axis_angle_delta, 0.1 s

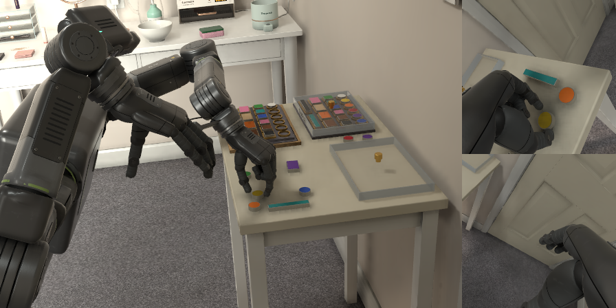R 368 -329 263, 0 0 -100, 100 0 0, 96, tips 15 -12 123, 21 106 124, 4 106 125, -13 107 122, -28 104 102. L 510 10 21, 2 -1 -100, -86 51 -2, 18, tips 15 -24 125, 15 -70 126, 7 -43 74, -10 -41 66, -22 -39 59. Base. Camera 478 -1168 684, -1 90 -44, 100 -2 -8

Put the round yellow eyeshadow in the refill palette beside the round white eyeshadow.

right position: 0.0 0.0 0.0; rotation: -0.82 -0.56 -0.08 0.1
left position: 0.0 0.0 -0.6; rotation: 0.82 0.15 -0.55 0.1; gripper: 1.8; thumb: 0.0 0.0 0.0; index: 0.0 0.0 0.0; middle: 0.0 0.0 0.0; ring: 0.0 0.0 0.0; little: 0.0 0.0 0.0
base: 0.0 0.0 0.0
